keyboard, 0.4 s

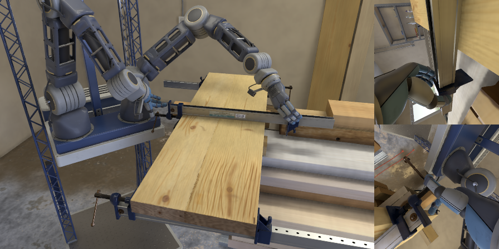R -83 446 955, 87 38 32, -47 43 77, 0, tips 71 59 66, 17 33 96, 3 104 102, -12 102 97. L 336 447 845, 71 68 -17, 23 0 97, 39, tips 12 -14 104, 17 -66 105, 3 -66 105, -10 -66 102. Camera 1635, -1 49 87, 100 1 0

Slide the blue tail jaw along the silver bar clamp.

R> d9 s2 thumb 0 -1 -1 L> d2 f5 s1
